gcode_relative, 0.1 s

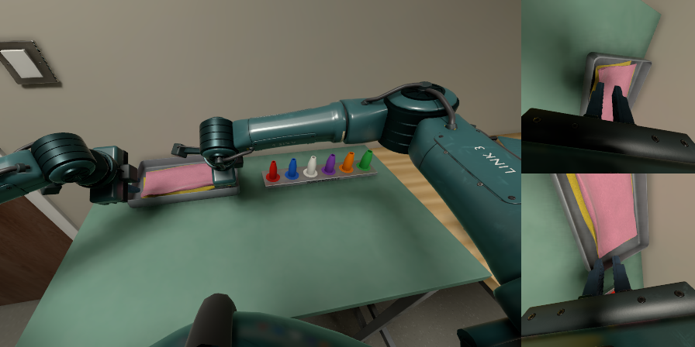R 544 4 81, 56 1 -83, 83 0 56, 15. L 535 228 82, 57 -2 -82, 82 0 57, 15. Base. Head -10 41. Camera 112 -15 448, 74 -13 -66, -18 -98 0

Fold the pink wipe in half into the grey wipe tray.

T1 G91 G1 X-13.7 Y-8.9 Z12.7 A0.1 B2.2 C0.0 S15.4
T2 G91 G1 X-13.7 Y10.0 Z11.4 A-0.2 B2.1 C0.2 S15.1
